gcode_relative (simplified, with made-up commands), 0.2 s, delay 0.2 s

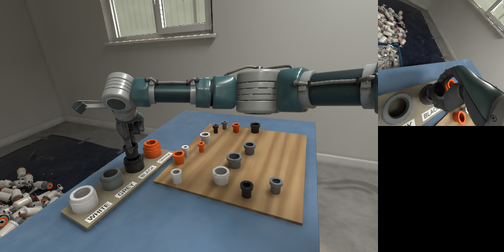R 713 -410 97, 0 0 -100, 43 -90 0, 40, tips 14 19 124, 24 74 125, 6 74 125, -10 43 56, -22 42 51. Base. Camera 376 124 406, 23 -89 -40, -97 -22 -9

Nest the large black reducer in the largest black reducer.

G91 G1 X-0.5 Y-0.3 Z-9.9 A0.0 B0.0 C0.0 S25.1
M100 (thumb) 0.1 -1.2 0.6
M100 (middle) 0.0 1.0 0.4
